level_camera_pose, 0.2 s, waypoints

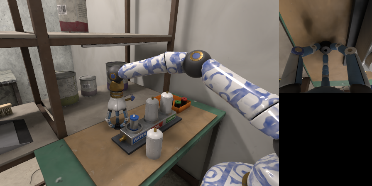R -96 426 623, 0 100 0, 16 0 -99, 32, tips 0 -25 146, 20 11 147, -21 12 147. Base. Camera 460, 1 38 92, 100 -3 0
R476606406500600500516500401032t500500500i500500500m500500500 B500500500

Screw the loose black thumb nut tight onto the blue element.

R476607406499600500516500401024t500504500i495497499m504498500
